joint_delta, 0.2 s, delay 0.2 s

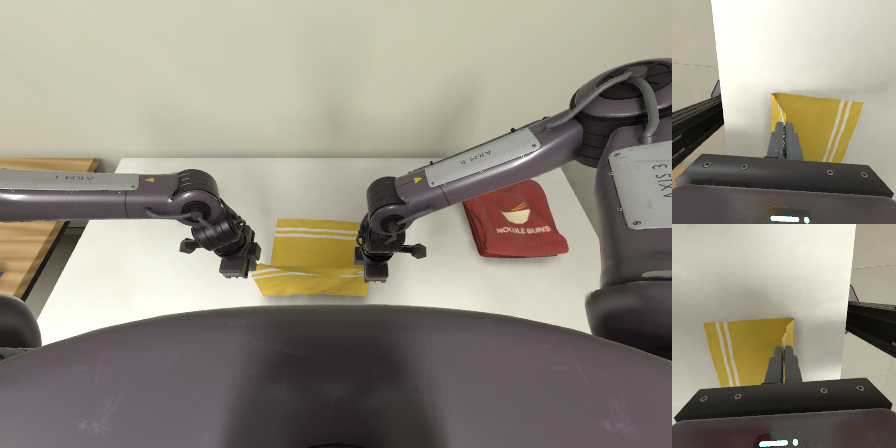R joints 92 23 -126 118 -57 -14 90, 321 -85 1004, 0 0 -100, -100 0 0, 3. L joints 91 55 -124 124 -61 -18 64, 328 219 1016, 0 0 -100, 100 0 0, 2. Torso joints 943. Base. Head 0 62. Camera 120 1 1635, 47 0 -88, 0 -100 0

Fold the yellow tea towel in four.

R451497513391509525413502 L467434502378538545454503 T499 B500500500
